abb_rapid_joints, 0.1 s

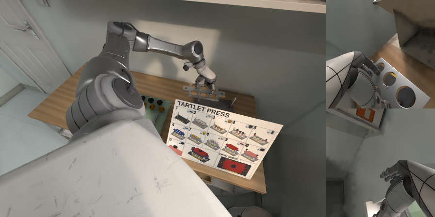R joints 85 71 -35 91 -102 101 -145, 611 -283 604, 0 0 -100, 100 0 0, 104, tips 9 -10 133, 25 112 135, 7 113 135, -11 113 131. L joints 40 78 -61 82 -54 47 109, 581 402 158, 0 0 -100, -49 87 0, 43, tips 12 -11 134, 17 -92 136, 7 -48 68, -11 -47 60. Torso joints 818. Base. Head 58 53. Camera 96 64 709, 32 51 -80, 84 -54 0
T_ROB_R: MoveAbsJ [84.6,70.5,-34.6,90.9,-102.3,101.3,-144.8], vmax, fine, tool0;
T_ROB_R: g_MoveTo 103.7;
T_ROB_R: Set_thumb [8.8,-9.9,133.1];
T_ROB_R: Set_index [24.9,112.2,134.9];
T_ROB_R: Set_middle [6.5,112.7,135.3];
T_ROB_R: Set_ring [-11.4,113.1,131.4];
T_ROB_L: MoveAbsJ [40.0,78.0,-61.1,81.9,-54.1,47.0,109.1], vmax, fine, tool0;
T_ROB_L: g_MoveTo 42.6;
T_ROB_L: Set_thumb [12.1,-11.2,134.3];
T_ROB_L: Set_index [17.4,-91.8,135.9];
T_ROB_L: Set_middle [7.0,-48.3,67.8];
T_ROB_L: Set_ring [-11.2,-46.9,60.3];
Set_torso [818.2];
Set_base [0.0,0.0,0.0];
Set_head [57.6,52.8];

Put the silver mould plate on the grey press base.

T_ROB_R: MoveAbsJ [84.6,70.6,-34.5,90.9,-102.2,101.3,-144.8], vmax, fine, tool0;
T_ROB_L: MoveAbsJ [46.6,72.5,-63.6,77.5,-58.0,46.9,115.5], vmax, fine, tool0;
T_ROB_L: g_MoveTo 27.1;
T_ROB_L: Set_thumb [16.1,-51.2,125.3];
T_ROB_L: Set_index [20.3,-51.7,126.9];
T_ROB_L: Set_middle [7.1,-48.0,67.9];
T_ROB_L: Set_ring [-11.2,-47.0,60.3];
Set_base [0.1,-0.1,0.0];
